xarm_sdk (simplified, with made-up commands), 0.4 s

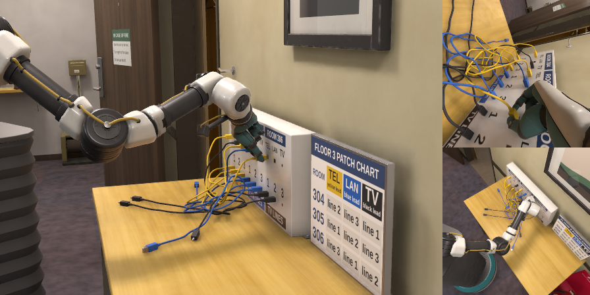R 586 -462 169, 50 -29 -82, 49 87 -1, 6, tips 17 32 124, 16 62 125, 6 45 63, -10 43 56, -22 42 51. Base. Camera -567 -1503 496, 69 70 -19, 71 -70 -2
arm.set_servo_cartesian([586.3, -462.3, 168.7, -179.2, 34.9, 151.4])
arm.set_gripper_position(52)
arm.move_thumb(16.9, 32.5, 123.6)
arm.move_index(15.7, 61.7, 125.0)
arm.move_middle(6.4, 44.9, 62.6)
arm.move_ring(-9.8, 43.3, 56.2)
arm.move_little(-21.6, 41.7, 50.9)
base.move(0.0, 0.0, 0.0)

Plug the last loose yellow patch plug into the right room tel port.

arm.set_servo_cartesian([571.7, -453.4, 168.0, -179.7, 38.1, 150.2])
arm.set_gripper_position(49)
arm.move_thumb(16.8, 32.9, 123.5)
arm.move_index(15.7, 61.3, 124.8)
arm.move_middle(6.3, 45.0, 62.6)
arm.move_ring(-9.9, 43.4, 56.0)
arm.move_little(-22.0, 41.7, 51.3)
base.move(-0.1, 0.0, 0.0)
